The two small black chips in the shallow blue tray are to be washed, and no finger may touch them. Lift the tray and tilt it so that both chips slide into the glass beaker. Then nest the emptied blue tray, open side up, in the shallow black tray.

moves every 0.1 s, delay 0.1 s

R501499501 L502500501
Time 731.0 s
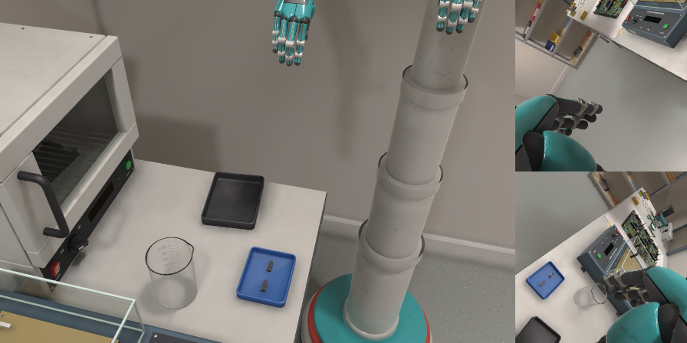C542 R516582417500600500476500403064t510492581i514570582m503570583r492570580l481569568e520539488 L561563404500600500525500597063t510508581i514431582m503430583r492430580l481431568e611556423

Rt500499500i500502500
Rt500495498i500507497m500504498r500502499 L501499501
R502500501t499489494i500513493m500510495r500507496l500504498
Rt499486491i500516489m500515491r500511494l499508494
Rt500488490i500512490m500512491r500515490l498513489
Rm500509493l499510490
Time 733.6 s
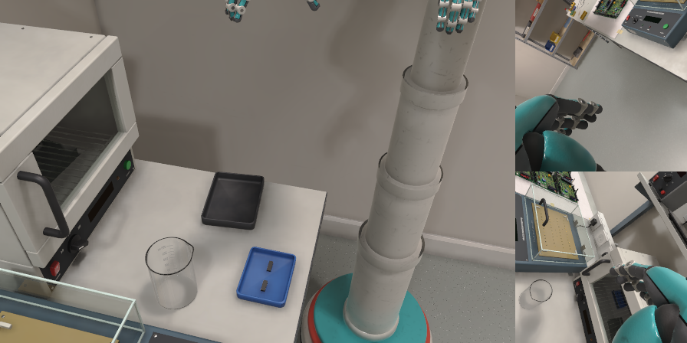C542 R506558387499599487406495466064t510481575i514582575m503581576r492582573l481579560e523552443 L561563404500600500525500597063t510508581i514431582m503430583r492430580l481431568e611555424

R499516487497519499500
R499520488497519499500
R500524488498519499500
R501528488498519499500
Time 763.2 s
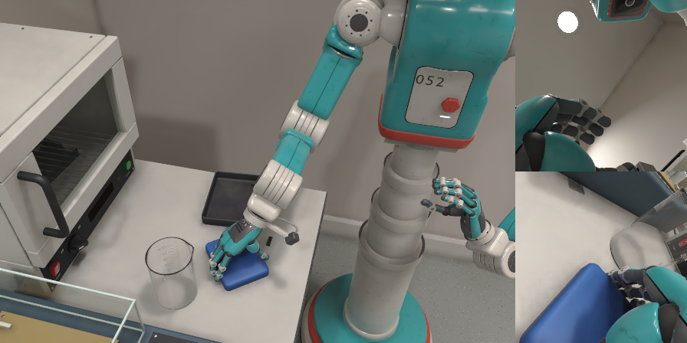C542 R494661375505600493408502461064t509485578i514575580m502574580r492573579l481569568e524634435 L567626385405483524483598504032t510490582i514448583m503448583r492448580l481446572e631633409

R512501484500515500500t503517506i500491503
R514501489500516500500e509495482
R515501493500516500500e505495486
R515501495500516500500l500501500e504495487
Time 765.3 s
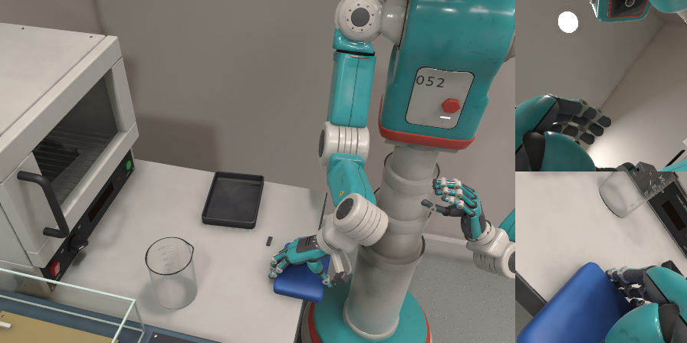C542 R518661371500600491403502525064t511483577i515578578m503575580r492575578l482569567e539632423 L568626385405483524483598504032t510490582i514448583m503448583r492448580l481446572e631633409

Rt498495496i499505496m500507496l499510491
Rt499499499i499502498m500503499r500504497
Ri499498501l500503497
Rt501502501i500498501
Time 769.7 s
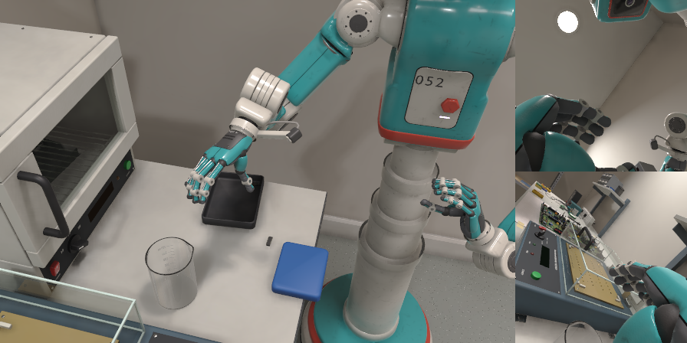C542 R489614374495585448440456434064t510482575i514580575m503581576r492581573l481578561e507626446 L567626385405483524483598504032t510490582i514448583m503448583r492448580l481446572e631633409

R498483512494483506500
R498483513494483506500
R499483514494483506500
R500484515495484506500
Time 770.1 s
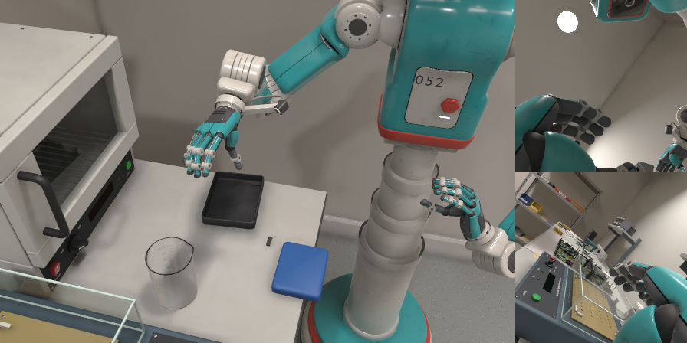C542 R488607379501580441462445425064t510482575i514580575m503581576r492581573l481578561e504622454 L567626385405483524483598504032t510490582i514448583m503448583r492448580l481446572e631633409

R501484517495484506500
R502485519494483506500
R502485520494483506500
R502486521494483506500
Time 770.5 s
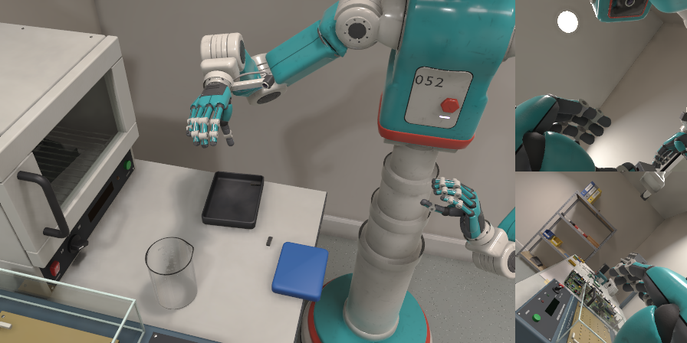C542 R488600386509576435485437424064t510482575i514580575m503581576r492581573l481578561e502620459 L567626385405483524483598504032t510490582i514448583m503448583r492448580l481446572e631633409

R502487523495483506500
R502488525495483506500
R503488526494483506500
R503488527494483506500
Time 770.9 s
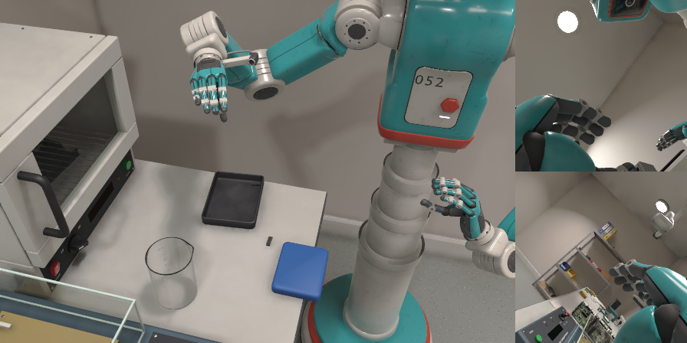C542 R489595396519572433509431429064t510482575i514580575m503581576r492581573l481578561e502619461 L567626385405483524483598504032t510490582i514448583m503448583r492448580l481446572e631633409

R502489528494483507500
R502490529494483507500
R502493525495486505500
R501495519497490504500
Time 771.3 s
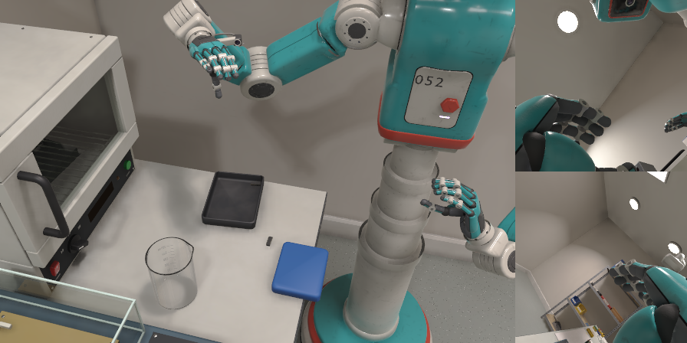C542 R489591408528568432531427440064t510482575i514580575m503581576r492581573l481578561e501618461 L567626385405483524483598504032t510490582i514448583m503448583r492448580l481446572e631633409

R501497511499494502500
hold
hold
hold
hold
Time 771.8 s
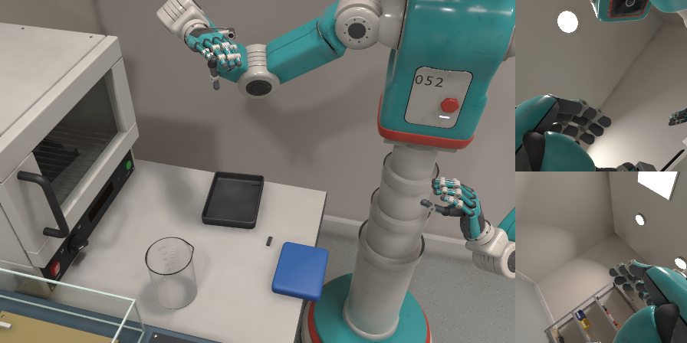C542 R489591410531568433536427442064t510482575i514580575m503581576r492581573l481578561e501617461 L567626385405483524483598504032t510490582i514448583m503448583r492448580l481446572e631633409

hold
R503499500
hold
hold
R501499501
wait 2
R502502501 L501502501e498504502
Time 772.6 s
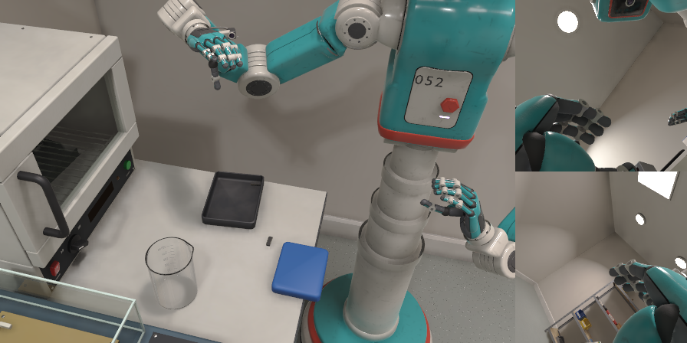C542 R490591410531568433536427442064t510482575i514580575m503581576r492581573l481578561e501617461 L567626385405483524483598504032t510490582i514448583m503448583r492448580l481446572e631633409

R502508501e500510496 L501508501e498510502
R501514501e500517493 L501514501e499516500
R501519500e500521493 L501519500e500520498
R501524500e501525494 L502524500e499522498
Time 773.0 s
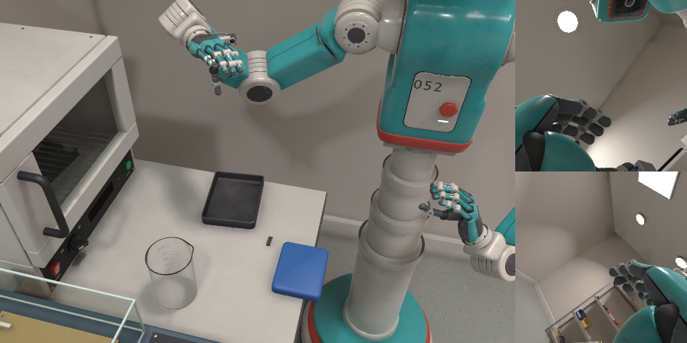C542 R490595410531568433536427442064t510482575i514580575m503581576r492581573l481578561e501624459 L567631386405483524483598504032t510490582i514448583m503448583r492448580l481446572e631639410

R501527501e502527494 L502527501e498523498
R501525501e502526495 L501526501e498523498
R502522501e500523496 L501523501e499522498
R502521501e500522497 L501521501e500522499
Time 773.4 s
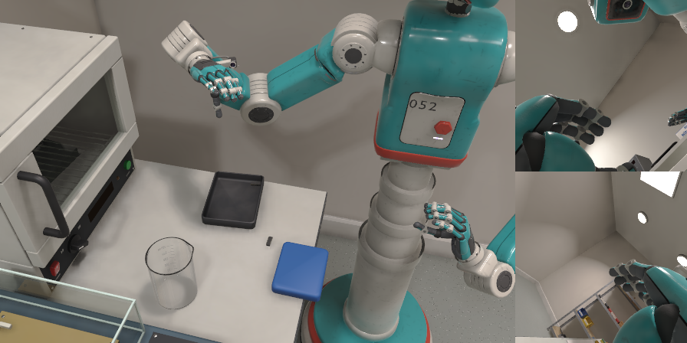C542 R489606410531568433536427442064t510482575i514580575m503581576r492581573l481578561e502635457 L567642385405483524483598504032t510490582i514448583m503448583r492448580l481446572e631649409

R502521501e500522496 L501521501e500522499
R501519501e499521496 L501520501e501522499
R501519501e498521497 L501519501e501522498
R501520501e499522497 L501520500e501522498
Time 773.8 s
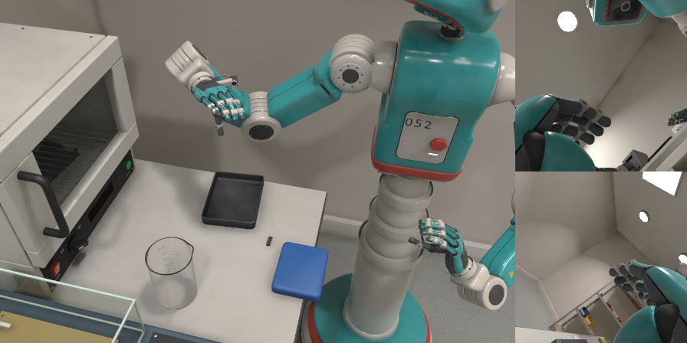C542 R489615410531568433536427442064t510482575i514580575m503581576r492581573l481578561e502644456 L567651386405483524483598504032t510490582i514448583m503448583r492448580l481446572e631658409

R502522501e500523496 L501522500e500522498
R502521501e500522496 L501521501e500522499
R501520501e499521497 L501520501e501521499
R501519501e499521497 L501520501e501521498
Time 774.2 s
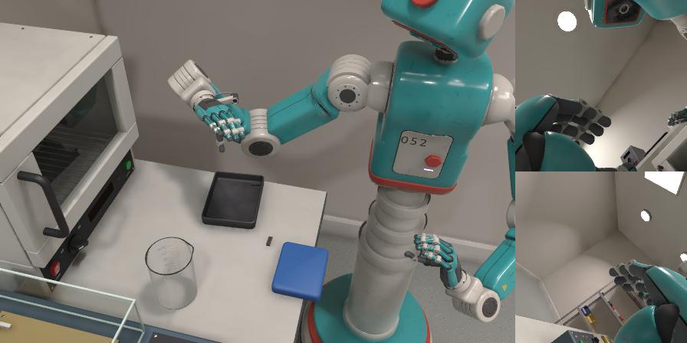C542 R490625410531568433536427442064t510482575i514580575m503581576r492581573l481578561e502654455 L567660385405483524483598504032t510490582i514448583m503448583r492448580l481446572e632668408

R501520501e499522496 L501521501e501522498
R501520501e499522496 L501520501e501522498
R501517501e498520496 L501516501e502521498
R502511501e496515496 L501511501e503518498
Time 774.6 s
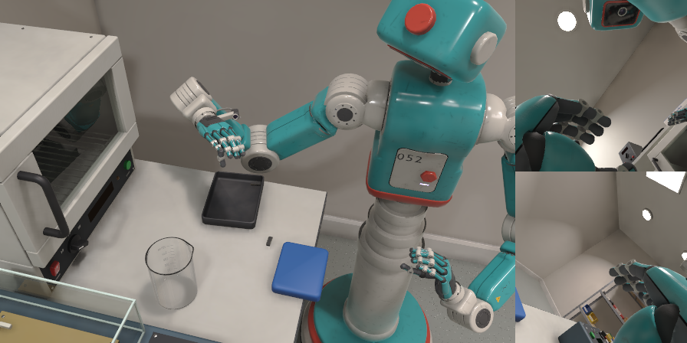C542 R489633410531568433536427442064t510482575i514580575m503581576r492581573l481578561e501663453 L567669385405483524483598504032t510490582i514448583m503448583r492448580l481446572e633677408

R502505501e497508497 L501505501e502510499
hold
hold
R501500501
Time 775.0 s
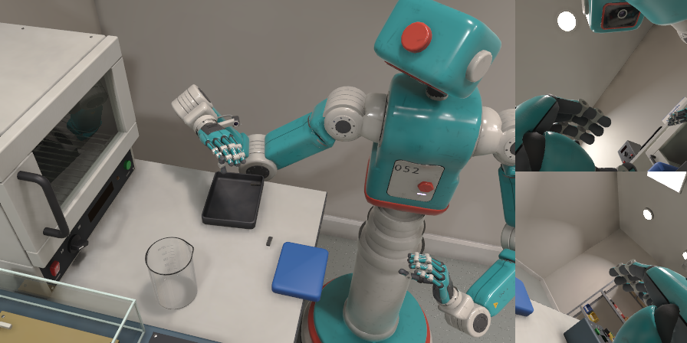C542 R490635410531568433536427442064t510482575i514580575m503581576r492581573l481578561e501665452 L567671386405483524483599504032t510490582i514448583m503448583r492448580l481446572e633679408

hold
L501500500
L496497496
L488493491
L479489486499500499500
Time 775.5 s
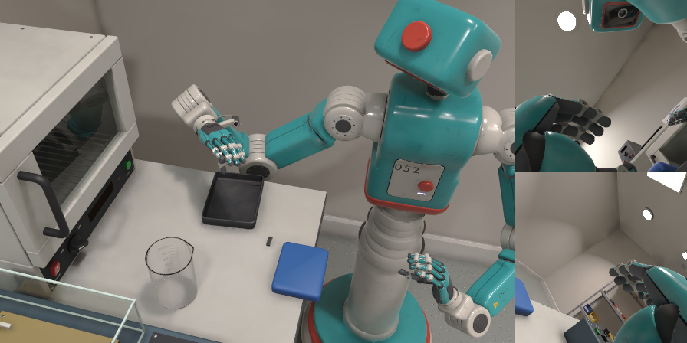C542 R490635410531568433536427442064t510482575i514580575m503581576r492581573l481578561e501665452 L566670384405483524483598504032t510490582i514448583m503448583r492448580l481446572e631679406

L472487483499500498500
L466487484
L463487487500499498500
L462489490
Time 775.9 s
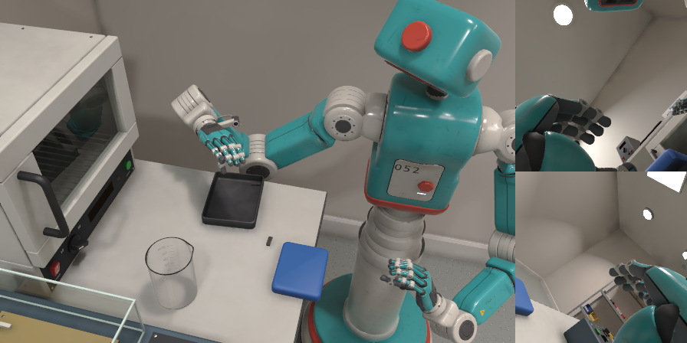C542 R490636410531568433536427442064t510482575i514580575m503581576r492581573l481578561e501665452 L553665377404485524485599504032t510490582i514448583m503448583r492448580l481446572e620678399

L462491494500500498500
L466493497
L473494499499500499500
L485496501
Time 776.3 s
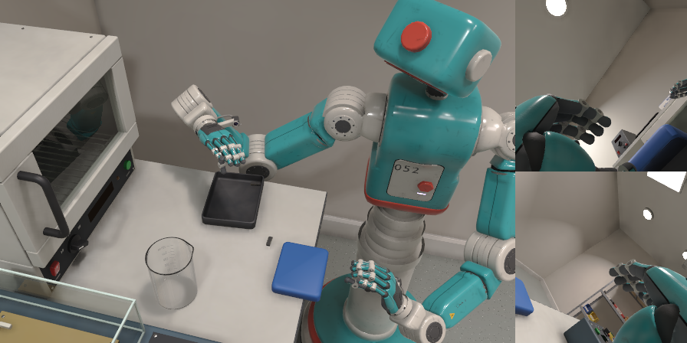C542 R489636410531568433536427442064t510482575i514580575m503581576r492581573l481578561e501665453 L537662375404487524488599503032t510490582i514448583m503448583r492448580l481446572e607675395

L495498502
hold
hold
hold
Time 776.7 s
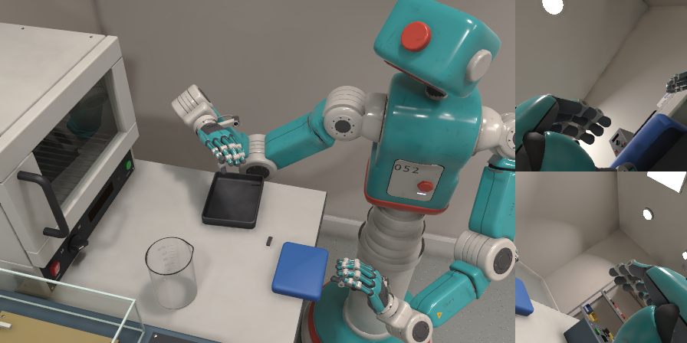C542 R490636410531568433536427442064t510482575i514580575m503581576r492581573l481578561e501665453 L534662375404488524488599503032t510490582i514448583m503448583r492448580l481446572e605674395

hold
hold
L502499500
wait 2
L497499503
L492499505
L489499505
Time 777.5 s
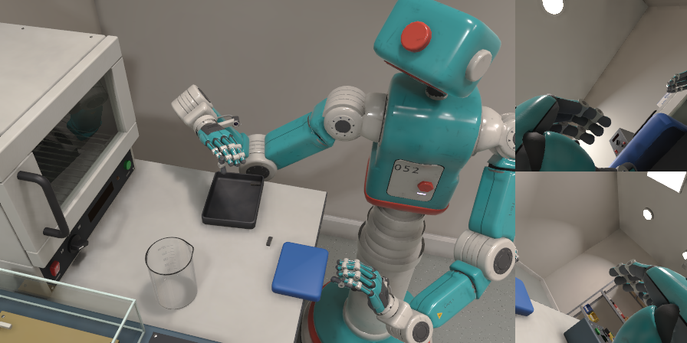C542 R490636410531568433536427442064t510482575i514580575m503581576r492581573l481578561e501665453 L533662375404488524488599503032t510490582i514448583m503448583r492448580l481446572e604674395

L489499505
L490499504
L491499503e491494497
L494497503e494494495
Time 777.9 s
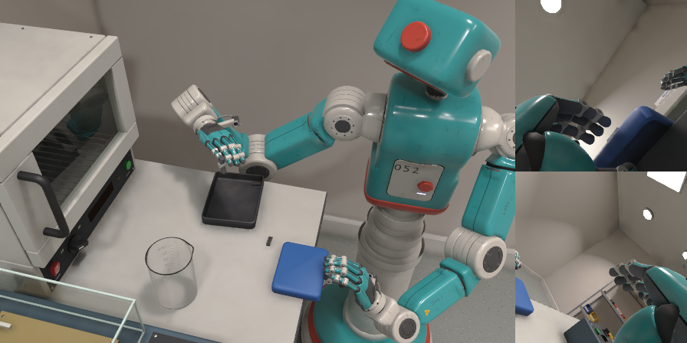C542 R490636410531568433536427442064t510482575i514580575m503581576r492581573l481578561e501665452 L528662377404488524488599503032t510490582i514448583m503448583r492448580l481446572e600673395

L496496502e496495497
Le497497499
hold
hold
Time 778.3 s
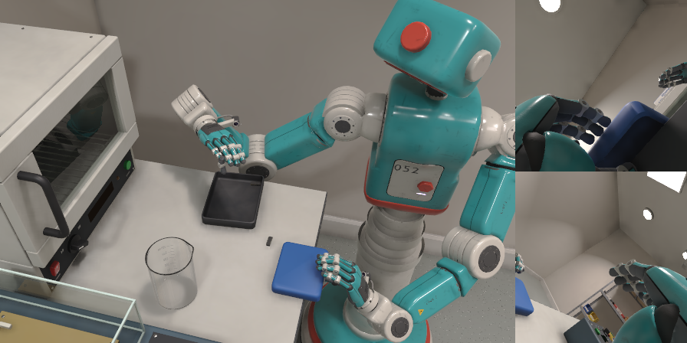C542 R490636410531568433536427442064t510482575i514580575m503581576r492581573l481578561e501665452 L526661377404488524488599503032t510490582i514448583m503448583r492448580l481446572e599672394

L501498501t500495500i500505500m500505500r500505500l500506500
hold
L501498501501500500500t500495500i500505500m500505500r500505500l501506500
Lt500496500i500506500m500505500r500505500l501506500
Lt500496500i500506500m500505500r500505500l500505500
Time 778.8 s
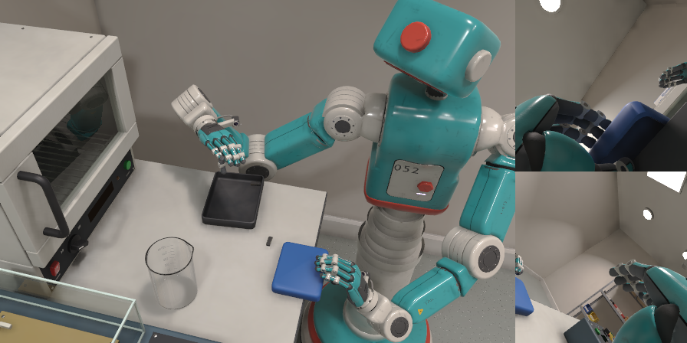C542 R490636410531568433536427442064t510482575i514580575m503581576r492581573l481578561e501665453 L526661377404488524488599504022t510485582i514453583m503453583r492453580l482453572e599672394

Lt500496500i500506500m500505500r500505500l500505500
Lt500496500i500506500m500505500r500506500l500505500
L502499502t500496500i500506500m500505500r500505500l500505500
Lt500496500i500506500m500505500r500506500l500505500
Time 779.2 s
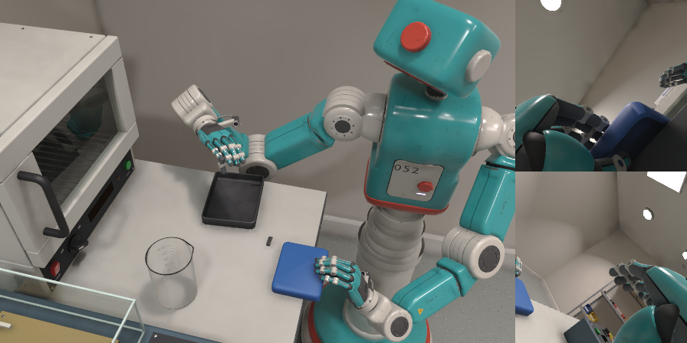C542 R490636410531568433536427442064t510482575i514580575m503581576r492581573l481578561e501665453 L526661377404488524488599504011t510481582i514461583m503459583r492460581l482459572e599672394

Lt500495500i500506499m500505500r500506500l500505500
Lt499500500i500502499m500505500r500506500l500505500
L501497501t500497500i500504499m500503500r500502499l501501500e499496496
L501495501t501486495i499508497m500502498r501504498l501502499e501495494
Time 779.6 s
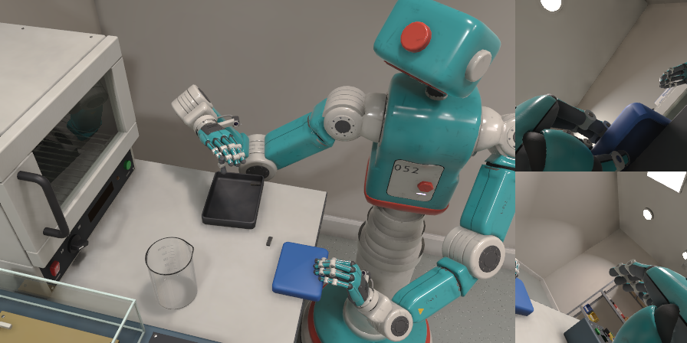C542 R490636410531568433536427442064t510482575i514580575m503581576r492581573l481578561e501665452 L526660377404487524488599504008t510481583i514464583m503464584r491464582l481463573e599672394

L502492500t503475489i499512495m500503497r501504498e502496495
L502490501t504471485i498515493m500506496e503498496
L501488502t503477488i498515492r501505498l501503499e502498496
L499487502t503480490i497516492m501507497r501506497l501504499e501498496
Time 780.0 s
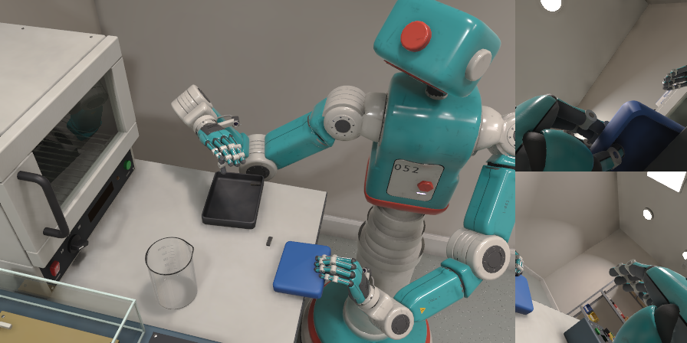C542 R490636410531568433536427442064t510482575i514580575m503581576r492581573l481578561e501665453 L526657377404487524488599504000t510474580i515465583m502465582r492465581l481463572e601671392

L498488501
L498490502t502480490m501505497r500504498
L499493502i498517491r500502499
hold
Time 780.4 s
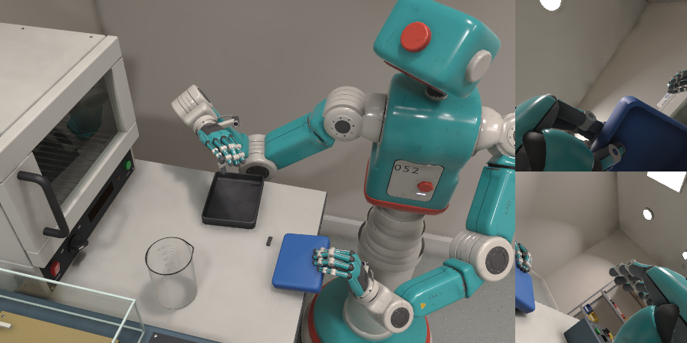C542 R490636410531568433536427442064t510482575i514580575m503581576r492581573l481578561e501665453 L525653377404488524488599504000t511475581i514465583m503466582r492467580l482465572e601670391

hold
hold
L501493506497500501500
L501485511493500501500
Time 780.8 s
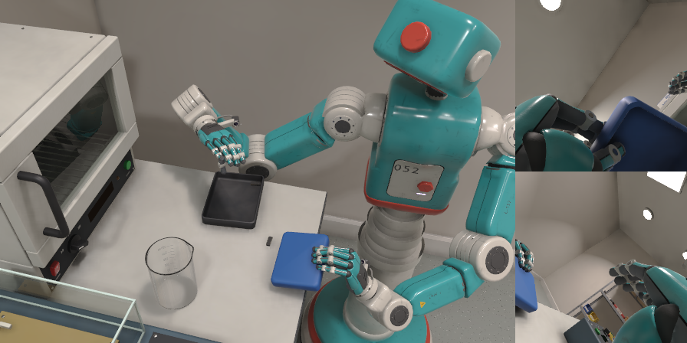C542 R490636410531568433536427442064t510482575i514580575m503581576r492581573l481578561e501665452 L525652378404488524488599503000t511475581i514466583m503466582r492466580l482465572e601670391

L502479515489500502500
L502476518485500503500
L502477518482501503500
L501479515482502503500
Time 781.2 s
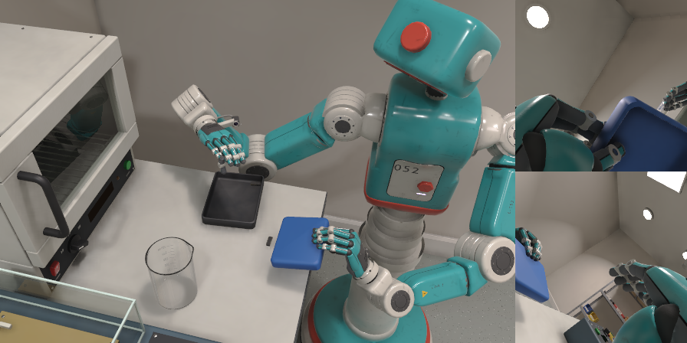C542 R490636410531568433536427442064t510482575i514580575m503581576r492581573l481578561e501665452 L525644384404489526485598485000t511475581i514466583m503466582r492466580l482465572e603668388

L501482513483502503500t500480490m500504498r500503499
L501484512483502504500
L502486511482503504500
L502487510482503503500
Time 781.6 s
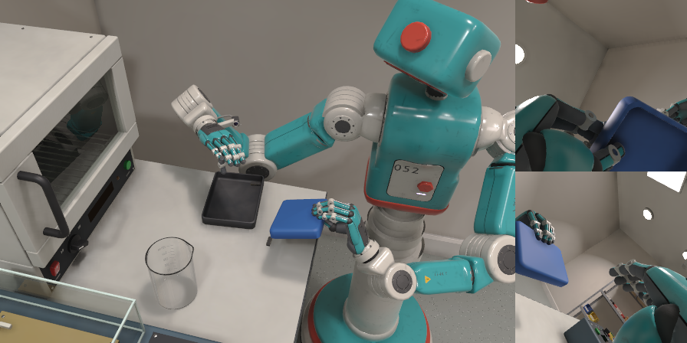C542 R490636410531568433536427442064t510482575i514580575m503581576r492581573l481578561e501665452 L525637389405492532480590462000t511475581i514466583m503466582r491467580l482465572e602662384

L502488509482503503500
L502489508483503503500
L501490508483503503500
L501490508483503503500r501504498l502502499
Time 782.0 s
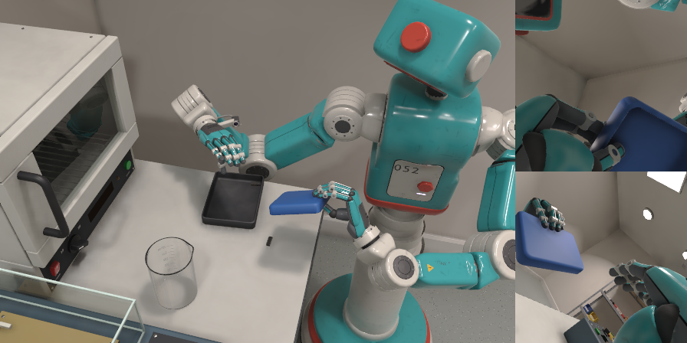C542 R490636410531568433536427442064t510482575i514580575m503581576r492581573l481578561e501665453 L525633393407498537474577441000t511475581i514466583m503466582r491467580l481465572e600656380

L502491507482503503500
L502492506482503503500
L502492505483503504500
L502493505483504504500
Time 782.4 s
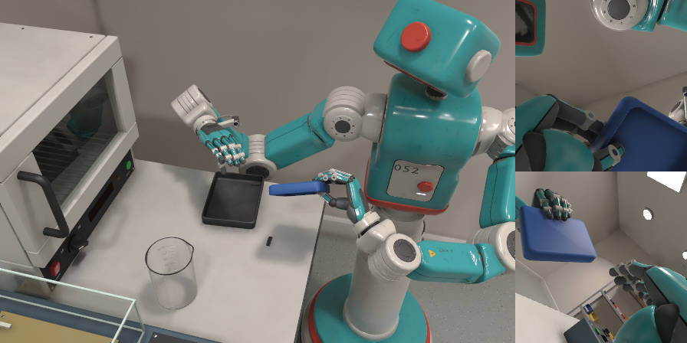C542 R490636410531568433536427442064t510482575i514580575m503581576r492581573l481578561e501665453 L525629395409504541468557425000t511475581i514466583m503466582r491467580l482465572e599648378

L501494505483504503500
L501494505483504503500t500481491l500501499
L502495504483503503500
L502495503483503503500e497478498
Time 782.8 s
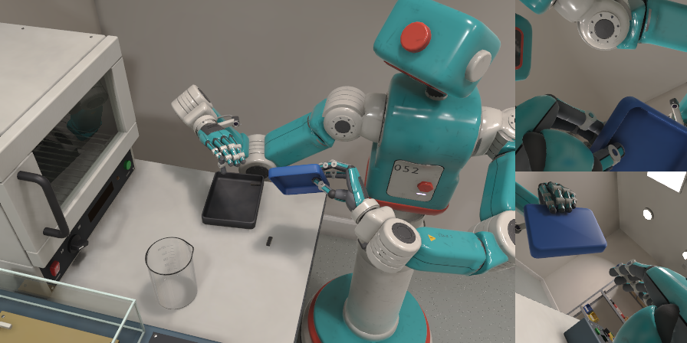C542 R490636410531568433536427442064t510482575i514580575m503581576r492581573l481578561e501665453 L525627397411510545461536415000t511475581i514466583m503466582r491467580l482465571e596641377

L502496503483504504500e496474498
L502496502482504504500e496476500
L502497502482504504500e495477501
L502498502483504504500
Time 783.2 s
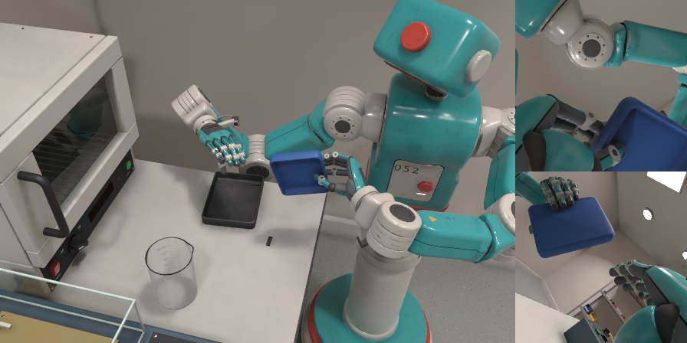C542 R490636410531568433536427442064t510482575i514580575m503581576r492581573l481578561e501665453 L525626397413517546456511411000t511475581i514466583m503466582r491467580l481465571e595631376

L502499501483504504500e496480503
L501499501483504504500e496478504
L502499501483504504500
L502500500483504504500e496482505
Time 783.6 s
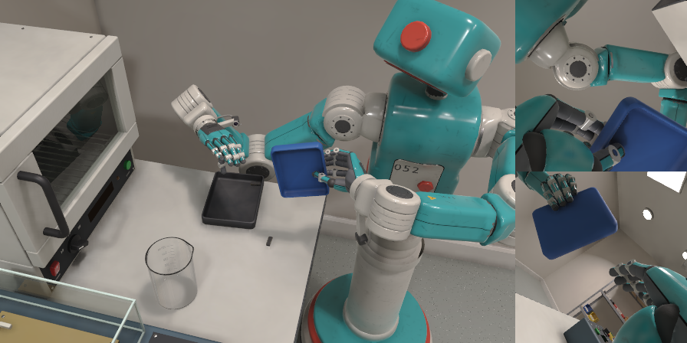C542 R490636410531568433536427442064t510482575i514580575m503581576r492581573l481578561e501665453 L525626398414524546450486414000t511475581i514466583m503466582r491467580l481465571e594622377

L502501499483504504500
L502502499483504504500t499481491i498517491l502501500
L502502499483504505500
L502503499483504505500
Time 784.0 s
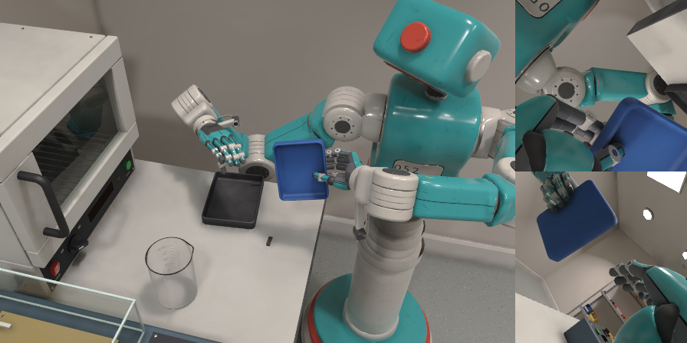C542 R490636410531568433536427442064t510482575i514580575m503581576r492581573l481578561e501665453 L525627397415530544447463424000t510475581i514466583m503466582r491467580l482465572e594616379

L502503499483504505500
L501504498484504505500
L501505498484504505500l500502499
L502505498483503505500
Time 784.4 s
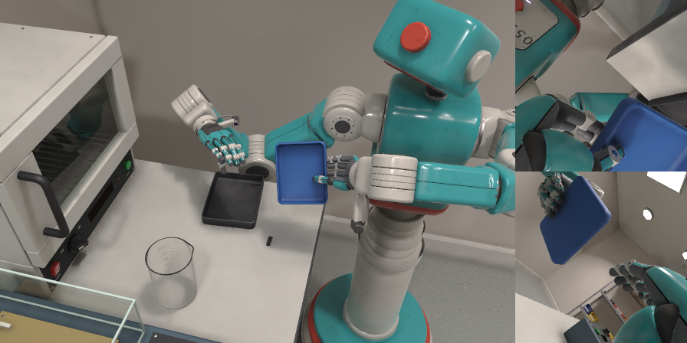C542 R490636410531568433536427442064t510482575i514580575m503581576r492581573l481578561e501665453 L525629395416534541446442439000t510475581i514466583m503466582r491467580l482465572e594613380

L502505497483503506500
L502506496483504506500
L502507496483504506500
L502508496483503506500
